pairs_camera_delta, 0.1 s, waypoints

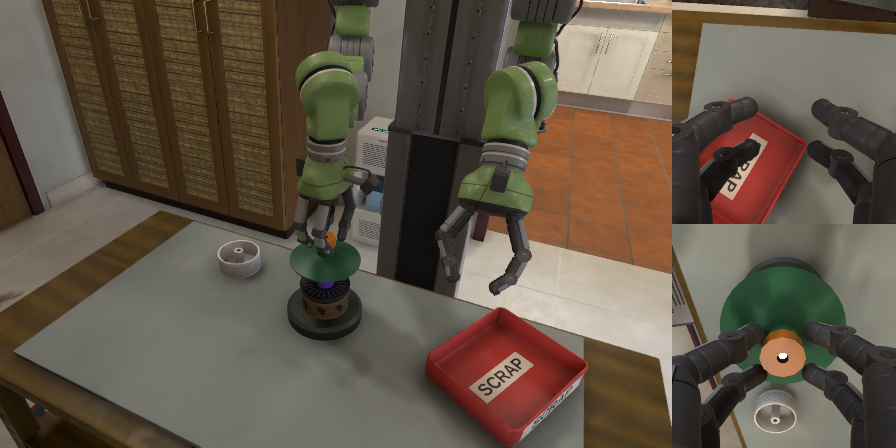R -18 22 769, -2 84 54, -52 45 -72, 28, tips 18 -22 147, 18 22 146, -18 22 147, -18 -22 147. L 186 72 610, -24 97 -1, -92 -22 32, 39, tips 18 27 146, 18 -27 147, -18 -27 147, -18 27 147. Base. Camera 1467, 2 -84 -54

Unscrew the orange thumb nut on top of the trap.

R: position x=+0 y=+0 z=+0 rotation rx=-0.2 ry=+14.7 rz=+9.3 grip=-10 thumb thumb_x=+0 thumb_y=+5 thumb_z=+0 index index_x=+0 index_y=-5 index_z=+0 middle middle_x=+0 middle_y=-5 middle_z=+0 ring ring_x=+0 ring_y=+5 ring_z=+0 | L: position x=+0 y=+1 z=+0 grip=+1 thumb thumb_x=+0 thumb_y=+0 thumb_z=+0 index index_x=+0 index_y=+0 index_z=+0 middle middle_x=+0 middle_y=+0 middle_z=+0 ring ring_x=+0 ring_y=+0 ring_z=+0 | base forward=-1 left=+1 turn_left=+0.0
